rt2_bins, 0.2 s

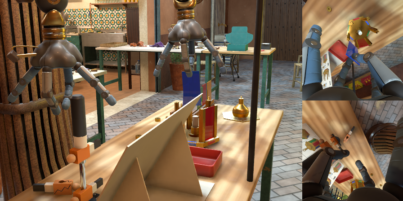R 416 -428 238, 0 0 -100, -25 97 0, 35, tips 0 -27 179, 146 0 157, 0 27 179, -146 0 158. L 636 -7 278, 9 -2 -100, -12 99 -3, 0, tips 0 9 178, 123 0 174, 0 -8 178, -116 0 177. Base. Camera 1033 -1124 474, -43 87 -24, 90 44 -2

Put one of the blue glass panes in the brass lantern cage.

0 128 128 128 128 128 128 210 128 128 128 128 128 128 128 128 128 128 128 128 127 128 123 128 128 128 255 128 128 128 128 128 128 128 128 128 128 128 128 128 128 128
